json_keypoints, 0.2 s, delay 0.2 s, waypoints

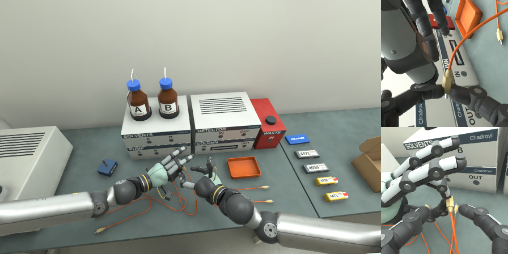R 449 -29 189, 73 55 -41, 48 -84 -26, 36, tips 0 -28 145, 23 101 131, 0 26 146, -23 101 131. L 489 -12 166, 48 -84 -26, -13 23 -96, 5, tips 0 15 129, 23 -77 145, 0 -8 131, -23 -78 145. Base. Camera 132 -8 799, 66 -6 -75, -10 -100 0
{"right": {"points": [360.9, -94.9, 237.3, 435.5, -6.0, 195.8, 462.5, -53.0, 181.5], "thumb": [0.0, -27.7, 145.1], "index": [23.0, 100.7, 130.9], "middle": [0.0, 26.0, 146.3], "ring": [-23.0, 100.7, 130.9]}, "left": {"points": [432.3, 88.9, 197.8, 487.7, -9.0, 154.2, 491.0, -14.7, 178.4], "thumb": [0.0, 15.0, 128.8], "index": [23.0, -77.3, 145.3], "middle": [0.0, -7.7, 130.7], "ring": [-23.0, -78.1, 145.0]}, "base": [0.0, 0.0, 0.000]}

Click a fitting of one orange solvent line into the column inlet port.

{"right": {"points": [375.0, -92.0, 222.7, 451.8, -7.1, 180.0, 474.2, -46.0, 168.1], "thumb": [0.0, -22.6, 145.1], "index": [23.0, 102.8, 129.6], "middle": [0.0, 22.1, 146.3], "ring": [-23.0, 103.1, 128.6]}, "left": {"points": [432.5, 89.2, 197.8, 488.0, -9.4, 156.7, 490.7, -13.9, 176.0], "thumb": [0.0, 10.3, 126.6], "index": [23.0, -77.2, 145.6], "middle": [0.0, 1.2, 125.6], "ring": [-23.0, -79.0, 144.4]}, "base": [-0.3, 0.3, 0.000]}
